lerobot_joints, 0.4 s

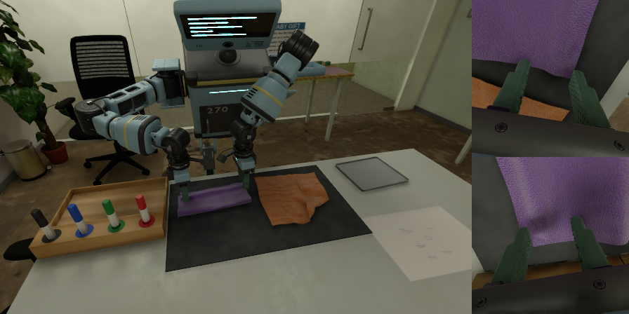R joints 118 49 -96 114 82 -82 -29, 475 -219 784, 2 0 -100, 100 9 2, 44. L joints 155 -7 -139 101 126 -40 172, 450 -3 783, 2 1 -100, -99 -11 -2, 44. Torso joints 324. Base. Camera 1128 -147 1351, -82 14 -55, 18 98 -2
{"right_j1.pos": 118.2, "right_j2.pos": 48.9, "right_j3.pos": -96.1, "right_j4.pos": 114.1, "right_j5.pos": 82.1, "right_j6.pos": -82.3, "right_j7.pos": -29.4, "right_grip.pos": 40, "left_j1.pos": 155.4, "left_j2.pos": -6.8, "left_j3.pos": -138.9, "left_j4.pos": 101.2, "left_j5.pos": 126.4, "left_j6.pos": -40.0, "left_j7.pos": 172.0, "left_grip.pos": 40, "t1.pos": 323.8, "forward.pos": 0.0, "left.pos": 0.0, "turn_left.pos": 0.0}

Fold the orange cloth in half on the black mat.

{"right_j1.pos": 122.7, "right_j2.pos": 38.6, "right_j3.pos": -94.5, "right_j4.pos": 113.8, "right_j5.pos": 87.4, "right_j6.pos": -86.1, "right_j7.pos": -18.7, "right_grip.pos": 40, "left_j1.pos": 161.1, "left_j2.pos": 6.5, "left_j3.pos": -139.2, "left_j4.pos": 111.7, "left_j5.pos": 122.2, "left_j6.pos": -42.2, "left_j7.pos": 168.2, "left_grip.pos": 40, "t1.pos": 323.4, "forward.pos": 0.1, "left.pos": 0.0, "turn_left.pos": 0.0}
